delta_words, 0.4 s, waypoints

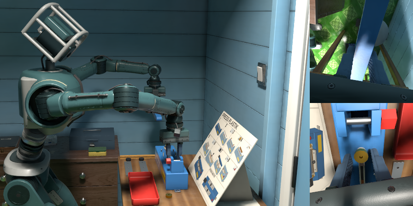R 85 576 1613, 1 100 0, -95 1 -31, 34. L 5 505 2187, 0 100 -1, 99 0 12, 25. Base. Camera 1477, 0 21 98, 100 -2 0

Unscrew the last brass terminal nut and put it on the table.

R up 1 ccw 7 close 34 L right 1 up 1 tipaway 0 close 25 B500500500
